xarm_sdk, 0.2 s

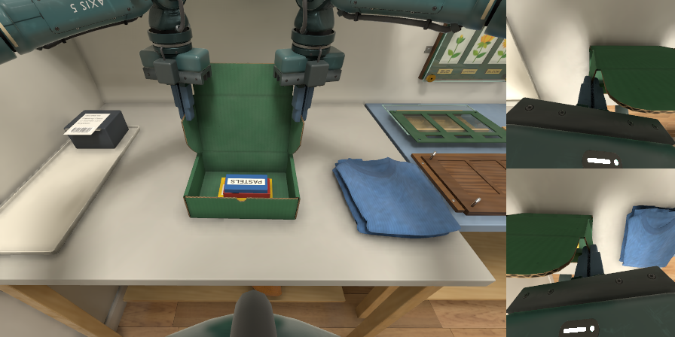R 539 -94 199, 1 1 -100, 24 -97 -1, 2. L 543 137 199, 0 1 -100, -24 -97 -1, 2. Base. Head 0 42. Camera 113 0 434, 74 0 -67, 0 -100 0
right.set_servo_cartesian([538.6, -94.4, 199.1, -179.5, -1.0, 13.6])
right.set_gripper_position(17)
left.set_servo_cartesian([543.0, 137.2, 199.4, -179.7, 0.2, -14.1])
left.set_gripper_position(17)
base.move(0.0, 0.0, 0.0)
head.move(0.1, 42.1)

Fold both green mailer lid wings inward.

right.set_servo_cartesian([536.6, -82.5, 199.1, -178.9, -0.8, -1.6])
right.set_gripper_position(24)
left.set_servo_cartesian([541.5, 125.2, 198.9, -179.9, -0.1, 0.8])
left.set_gripper_position(24)
